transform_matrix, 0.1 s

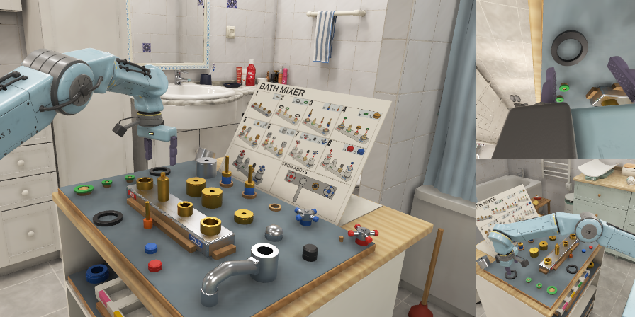R 668 340 867, -1 0 -100, 34 -94 0, 72. Base. Camera 188 -541 1179, 64 70 -30, 75 -66 4
matrix: 0.940 0.341 -0.006 0.668 0.341 -0.940 -0.004 0.340 -0.007 0.002 -1.000 0.867; gripper: 0.072
base: 0.000 0.000 0.000

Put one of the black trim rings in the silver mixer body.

matrix: 0.939 0.345 -0.005 0.673 0.345 -0.939 -0.004 0.348 -0.006 0.002 -1.000 0.862
